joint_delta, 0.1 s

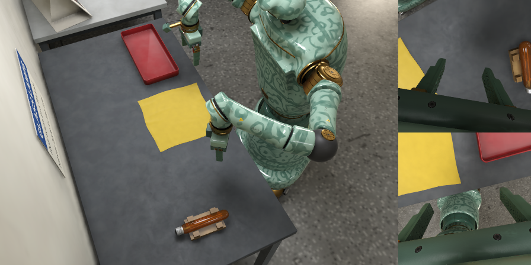R joints 133 41 -94 117 -104 113 -141, 451 -150 169, 0 0 -100, 0 -100 0, 110. L joints 129 54 -95 99 152 -129 57, 525 300 167, -5 3 -100, 58 82 -1, 62. Torso joints 169. Base. Camera 833 832 1149, -22 -52 -82, -92 39 0

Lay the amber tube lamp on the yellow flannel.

L460496538459491450328500 B500500500
